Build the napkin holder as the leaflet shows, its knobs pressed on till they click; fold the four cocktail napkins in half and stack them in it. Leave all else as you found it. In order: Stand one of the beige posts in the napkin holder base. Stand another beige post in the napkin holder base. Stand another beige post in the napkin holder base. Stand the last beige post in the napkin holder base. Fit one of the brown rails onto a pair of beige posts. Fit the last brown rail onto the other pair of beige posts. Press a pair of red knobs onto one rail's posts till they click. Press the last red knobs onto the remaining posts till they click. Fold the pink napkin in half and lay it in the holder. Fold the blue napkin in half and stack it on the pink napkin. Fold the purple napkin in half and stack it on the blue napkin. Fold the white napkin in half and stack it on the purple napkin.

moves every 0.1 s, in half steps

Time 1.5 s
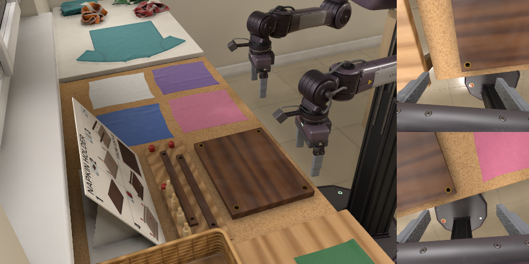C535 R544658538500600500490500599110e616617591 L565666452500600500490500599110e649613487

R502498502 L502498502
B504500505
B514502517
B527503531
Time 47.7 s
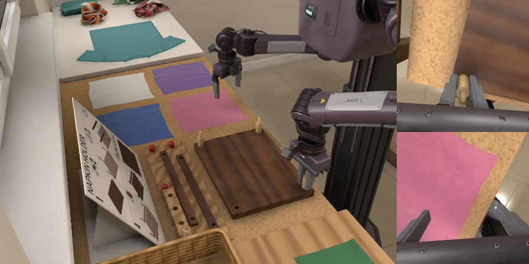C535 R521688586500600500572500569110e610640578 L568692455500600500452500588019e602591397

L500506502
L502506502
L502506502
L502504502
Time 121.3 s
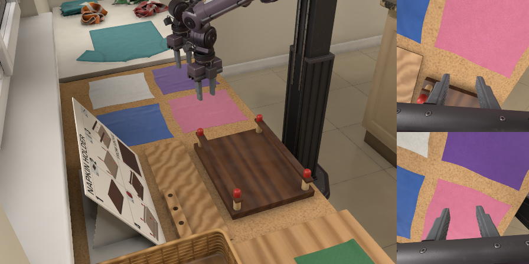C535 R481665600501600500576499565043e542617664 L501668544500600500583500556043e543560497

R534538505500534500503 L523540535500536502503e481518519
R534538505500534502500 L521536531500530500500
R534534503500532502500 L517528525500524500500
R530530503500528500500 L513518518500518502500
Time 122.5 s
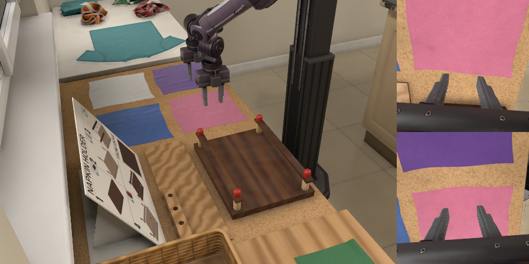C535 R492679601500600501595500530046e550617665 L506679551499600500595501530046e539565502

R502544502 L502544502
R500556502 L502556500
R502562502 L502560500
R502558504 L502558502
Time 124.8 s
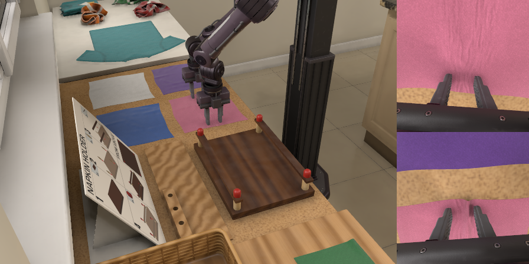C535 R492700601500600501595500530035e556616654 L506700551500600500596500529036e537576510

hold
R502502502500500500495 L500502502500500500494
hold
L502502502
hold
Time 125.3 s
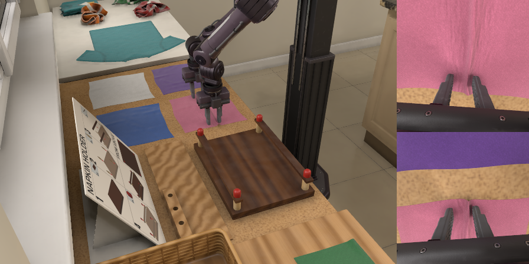C535 R492700601500600501595500530031e556616654 L506700551500600500596500529031e537576510

R502502502500500498494 L502502502500500500495
hold
hold
hold
R502502502500500500495 L502502502500500500494
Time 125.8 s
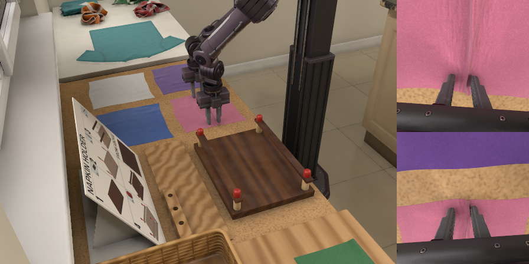C535 R492700601500600501595499530025e556616654 L506700551500600500596500529027e537576510

hold
hold
hold
R504502502500500500494 L502502500500500500494
hold
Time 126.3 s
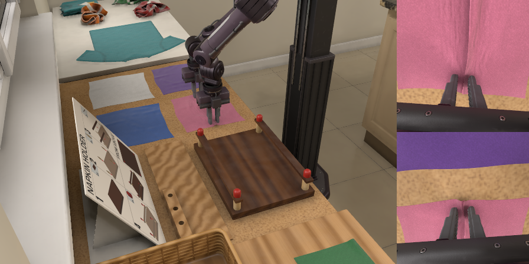C535 R492700601500600501595500530015e556616654 L506700551500600500596500529016e537576510

hold
hold
R502502504500500500496 L504502500500500500496
hold
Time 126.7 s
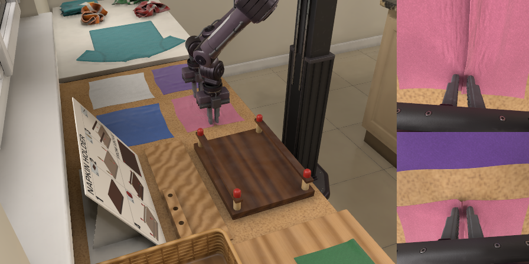C535 R492700601500600500595500530012e556616654 L506700551499600500596501529013e537576510

hold
hold
R502502502500500498494 L504502500500500500494
R502502502500500498494 L504502500500500500494
R502502504500500500500 L504502500500500500495
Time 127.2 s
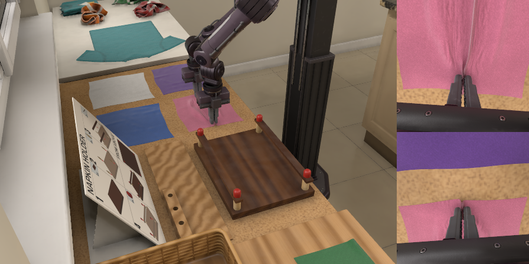C535 R492700601501600500595499530003e556616654 L506700552499600500596501529004e537576509

hold
hold
hold
hold
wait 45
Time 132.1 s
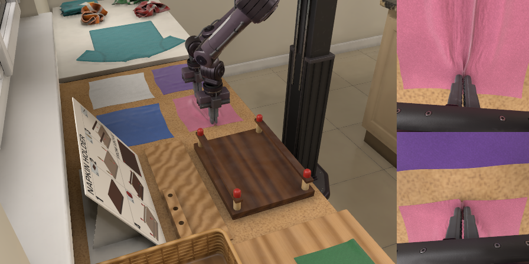C535 R492700601500600500595500530003e556616654 L506700552499600501596501529003e537576509

R504492504 L504492500
R504482504 L504482500
R502468504500500500495 L502468498
R500458504 L500456498
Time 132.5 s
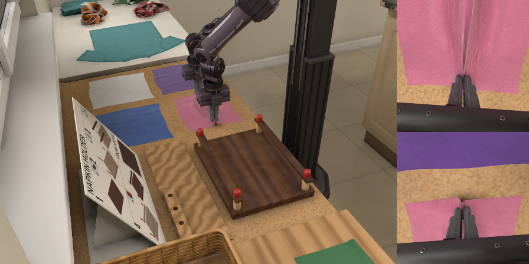C535 R492696601500600500595500530003e556616656 L506697551499600501596501529003e538574507

R500448504 L502448500
R500442504 L502442500e498468484
R500440504 L502440500e498464484
R500440504 L502440498
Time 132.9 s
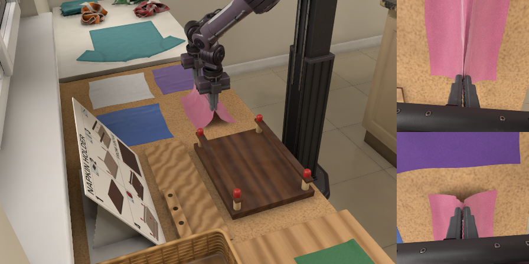C535 R492686601500600500595500530002e553617662 L506686551499600501596501529003e539567503

R500440504 L504440500
R500440502 L502440500
R500440504 L502440498
R498442504 L502442500498500498500
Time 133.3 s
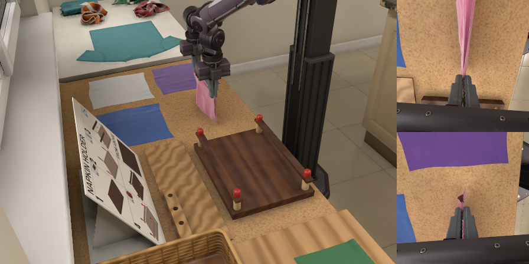C535 R492672601500600500595500530002e546617669 L506672551499600501596501529003e541560498

R500448504 L502448500
R500456504 L502456500
R500466502 L502466500
R500476504 L502478498e496482498
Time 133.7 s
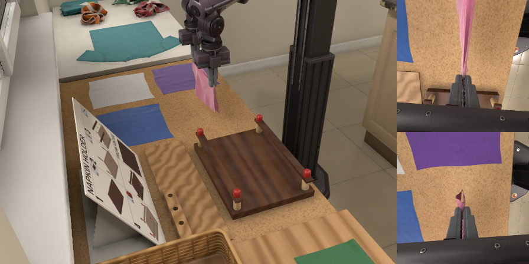C535 R492661601501600500595500530002e540616672 L506661551499600500596501529003e542556496

L504490500e496490500
L502496500
R500500504 L502500500
hold
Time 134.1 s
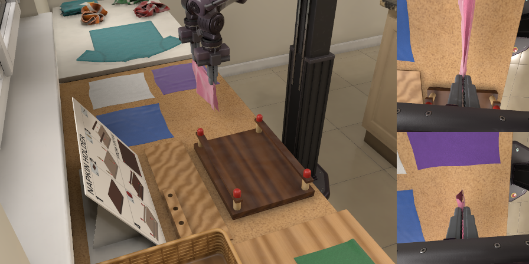C535 R492659601501600500595499530002e539616673 L506659551499600501596500529003e542554496

hold
hold
hold
hold
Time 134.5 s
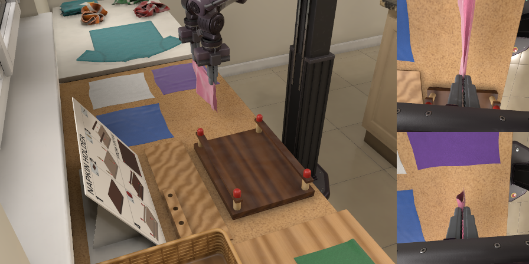C535 R492659601501600500595499530002e539616673 L506659551499600501596500529003e542554496

hold
hold
hold
hold
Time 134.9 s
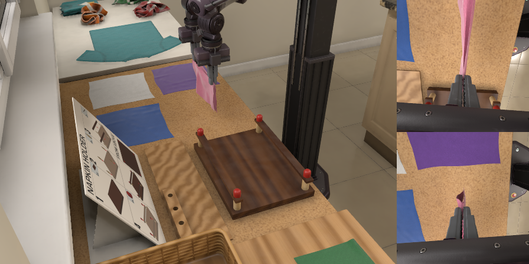C535 R492659601501600500595499530002e539616673 L506659551499600501596500529003e542554496

hold
hold
hold
B500502500
B500508500
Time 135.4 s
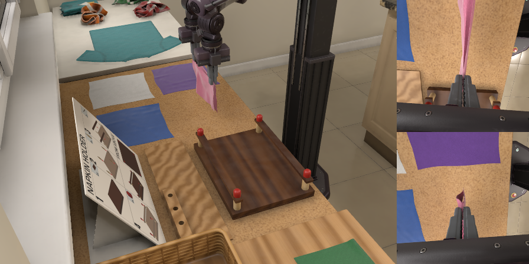C535 R492659601501600500595499530002e539616672 L506659551499600500596500529003e542554496

R500500502 B500516500
B500524500
B500532501
B500539501
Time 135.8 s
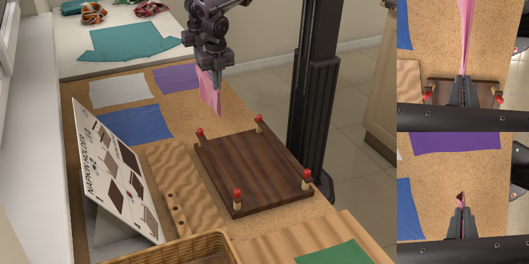C535 R495659592501600499595499530002e542616663 L509659542500600500596500529003e545554486

B500544501
B500549500
B500553501
B500556501
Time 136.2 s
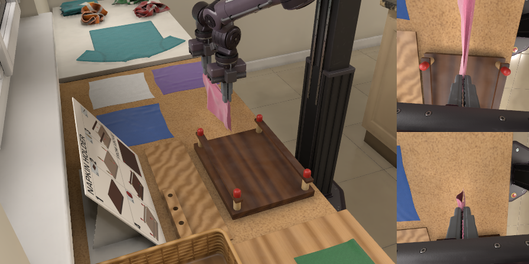C535 R503659568501600500595499531002e549616642 L518659518499600500596500530003e552554466

B500558501
B500559501
B500559501
B500557501
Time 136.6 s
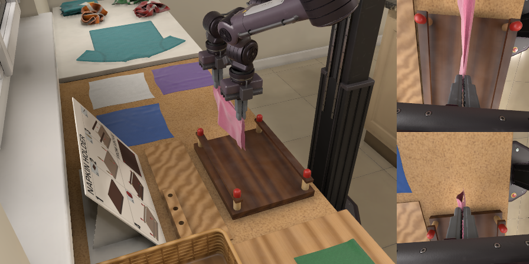C535 R512659542501600500595499531002e557616617 L527659492499600501595500530003e561554441

B500555501
B500552501
B500548500
B500542500
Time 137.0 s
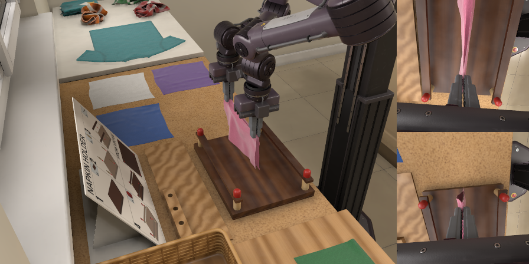C535 R519659520501600500595499531002e565616595 L534659470499600501595500530003e569554418

B500537501
B500530501
B500523500
B500515500
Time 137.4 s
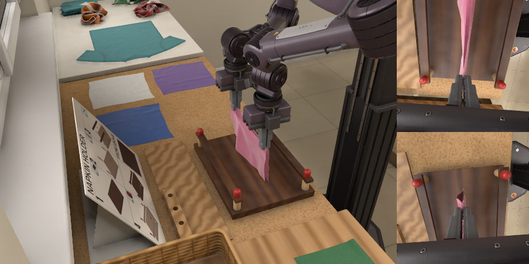C535 R523659509501600500595499531002e569616581 L538659459499600501595500530003e574554405

B500507500
hold
hold
hold
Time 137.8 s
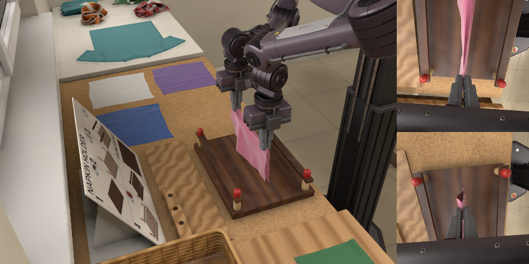C535 R523659508501600500595499531002e570616580 L538659459499600500595500530003e574555404

hold
hold
R494500498500500500500 L494500498500500500500
R486500496 L486500498
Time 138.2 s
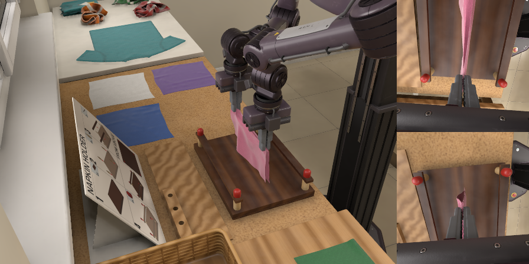C535 R522659507501600500595499531002e570616579 L537659458499600501595500530003e574554404

R474502493 L476502495
R466504491 L468506493
R462506487 L462510489
R460510485 L460514489
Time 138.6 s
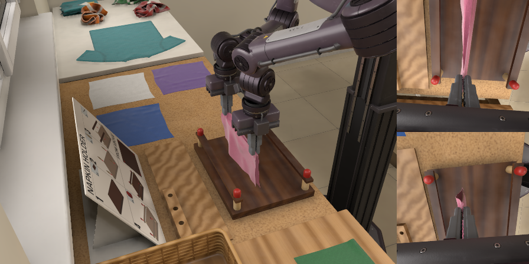C535 R515661504501600500595499531002e568616573 L530661455500600501595500530003e572555406

R456516485 L460518489
R458520489 L460522489
R472528493498500504500 L474530493500500504500
R490534498498500506500 L494534500498500506500
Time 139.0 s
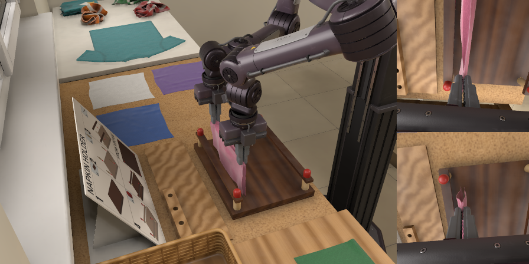C535 R507667502500600499595500531002e567616565 L522668453499600500595501530003e569558409

R512534504498500508500 L516532506496500510500
R526530511496500512500 L528528513496500512500e508510496
R536528513496500514500 L536528513496500512500
R538528515496500512500 L536526513498500512500
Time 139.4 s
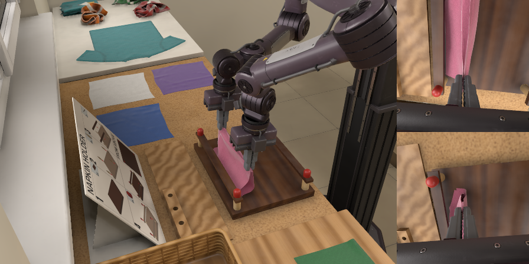C535 R512673503493600497595508531002e576617568 L527673455491600497595509530003e570561408

R534528513496500510500 L536528513498500512500
R534528511498500510500 L534530511496500510500
R534530511498500512500 L534530511496500510500
R534530513496500512500 L532528513496500512500
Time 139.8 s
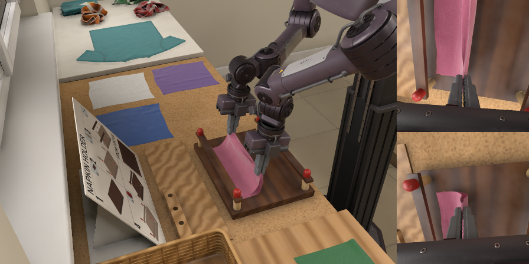C535 R520681506483598494593518531002e586617572 L536681457482598495594518530003e574566407

R534530513496500512500 L534528513496500512500
R534530513496500512500 L534530513498500512500
R534530513496500512500 L532530513498500514500
R534528511496500512500 L532528511496500512500
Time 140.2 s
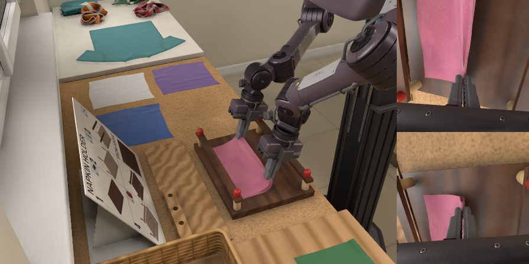C535 R527687508475596491592527530002e597615576 L543688460473596492591528529003e577571407

R532524511496500512500 L530524511496500510500e522528501
R526520511498500510500 L524518511498500510500e530528497
R520514509498500506500 L520512507e524520497
R516510506498500504500 L514508504498500504500e514514498
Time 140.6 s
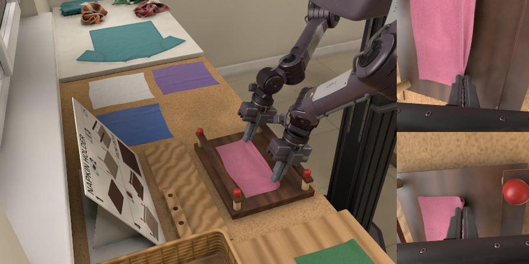C535 R532692510469594489590533529002e603613579 L548692461468594490590534529003e582576407

L506504504
L502500502500500502500
hold
L502500502
hold
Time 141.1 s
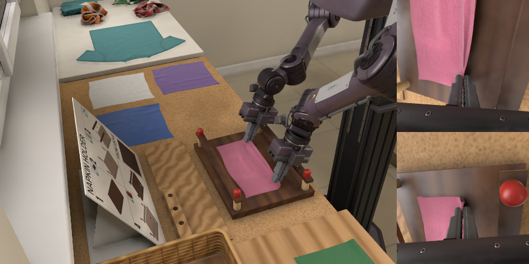C535 R533692510468594489589534529002e604613580 L548692461467594490589535528003e583577407

R502500502500500500513 L502498502500500500513
hold
hold
hold
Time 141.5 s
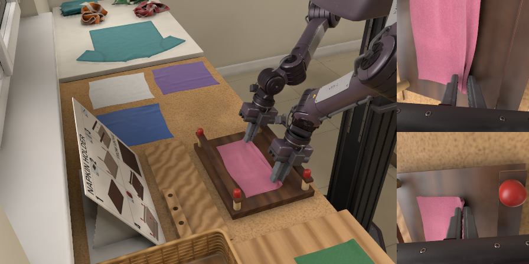C535 R533692510468594489589534529006e604613580 L548692462467594490589535528016e583577407

hold
hold
R502498502
R506496502 L506498504
R508496504 L510496504
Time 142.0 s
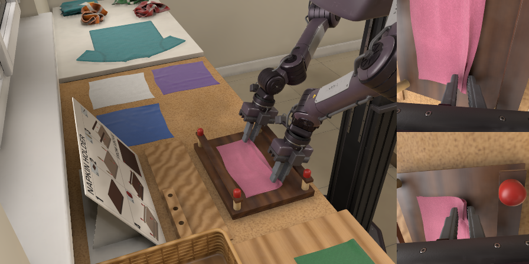C535 R533692510468594489589534529015e604612580 L548692462467594490589535528016e583577407

R510492506 L512492504
R512488506 L510488504
R508482504500500498500 L508482504500500498500
R504474502502500494506 L504474504502500494505
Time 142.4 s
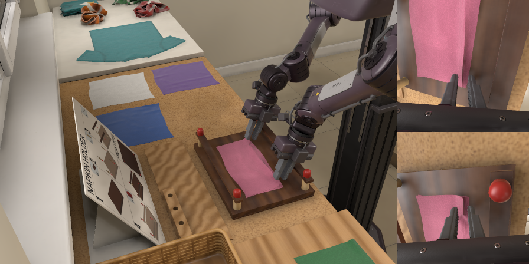C535 R535689511469594489590533529015e605612581 L551690462467594490590534529016e584576406

R496458500506500484500e464510495 L496458502504500484500
R486444498509500474516e428520488 L488444498509500472516
R478444495511500468500e402524483 L478442493509500468500
R472452493511500466521e391520479 L472446489509500468508
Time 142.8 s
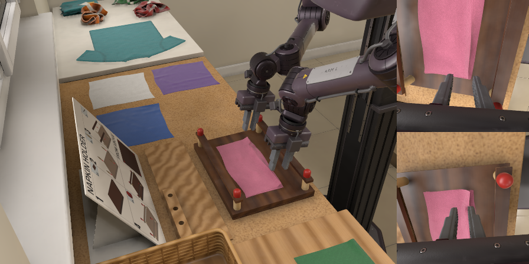C535 R533680510482598494593519531016e592615579 L549681462481598495594519530032e585572403

R472464493509500472500 L476460491507500472500
R480476495507502480500 L482474495505500480500
R492488498 L492484500502500490500
R500494502500500498500
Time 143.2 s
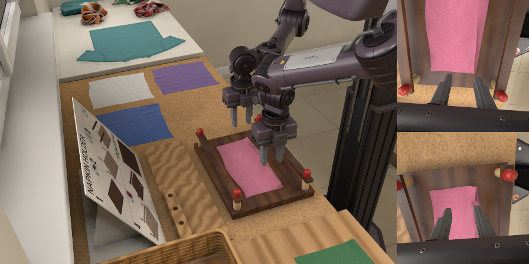C535 R528673509500600500595500531036e578617576 L543673460499600500595501530036e580569404

hold
hold
R500500500
hold
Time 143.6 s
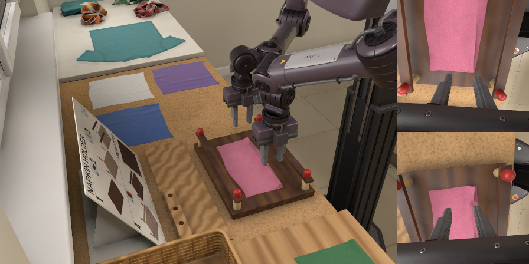C535 R528673509500600500595500531036e578617576 L544673460499600500595501530036e580569405

R500500500 L498500502
R500502500 L500502502
hold
hold
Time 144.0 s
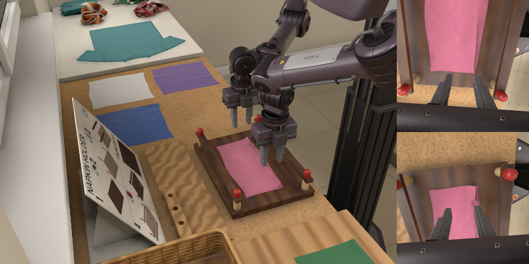C535 R528674508500600500595500531036e578617575 L543673460499600500595501530036e580569405

L500498502
hold
B501498500
B503492500
B506483500
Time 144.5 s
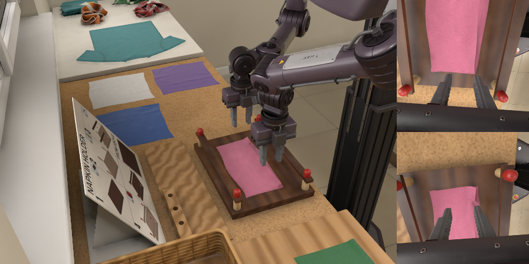C535 R527673509500600500595500531036e577617577 L543673461499600501595501530036e579569406

B509474499
B513465499
B515458499
B517452499
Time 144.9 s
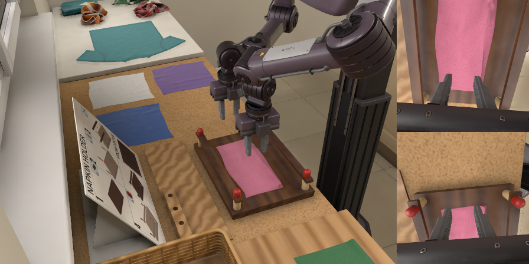C535 R517674522500600500595500531036e568617589 L532673474499600500595501530036e568569419

B519447499
R502498502 B521443499
B522439499
B523438499
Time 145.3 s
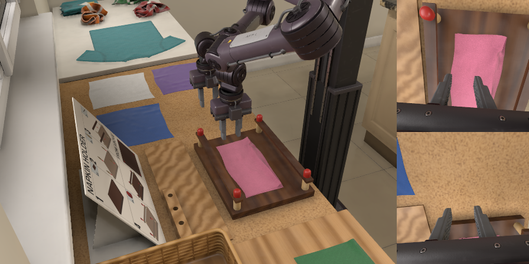C535 R502673540500600500595500530036e551617610 L518673492499600500596501530036e551569439

B523438499
B523438498
B522440499
B520444499
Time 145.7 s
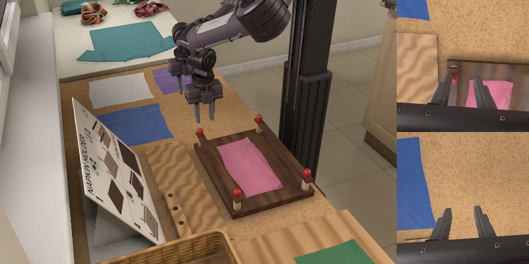C535 R481674567500600500595500530036e532617633 L496673518499600500596501529036e532569462

B518449499
B517454499
B514461499
B511468499
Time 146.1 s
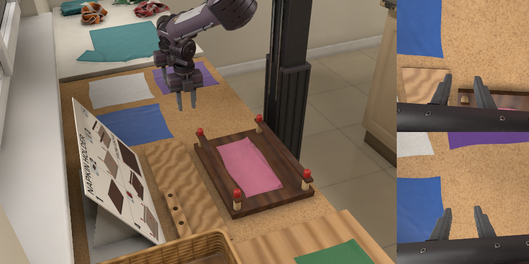C535 R468674583500600499596500530036e519617651 L483673534499600500596501529036e518569480

B509476500
B506485500
hold
hold
